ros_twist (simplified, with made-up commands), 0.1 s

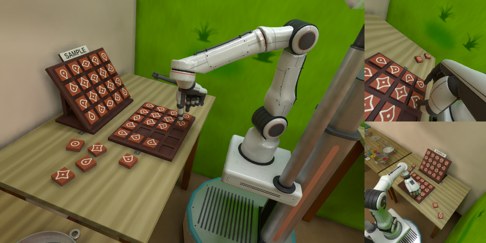R 423 56 73, -2 -6 -100, -7 -100 6, 36, tips 21 27 177, 21 106 179, 10 63 96, -14 59 84, -31 57 76. Base. Camera 229 924 602, 19 -82 -55, -94 -31 14

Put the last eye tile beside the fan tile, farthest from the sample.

twist: {linear: {x: 0.008, y: -0.217, z: 0.002}, angular: {x: 0.07, y: -0.01, z: -0.61}}
gripper: {position: 0.037}
thumb: {thumb_x: 0.000, thumb_y: 0.000, thumb_z: 0.000}
index: {index_x: 0.000, index_y: 0.000, index_z: 0.000}
middle: {middle_x: -0.001, middle_y: -0.004, middle_z: 0.032}
ring: {ring_x: 0.000, ring_y: 0.000, ring_z: 0.000}
little: {little_x: 0.000, little_y: 0.000, little_z: 0.000}
cmd_vel: {linear: {x: 0.000, y: 0.000}, angular: {z: 0.00}}
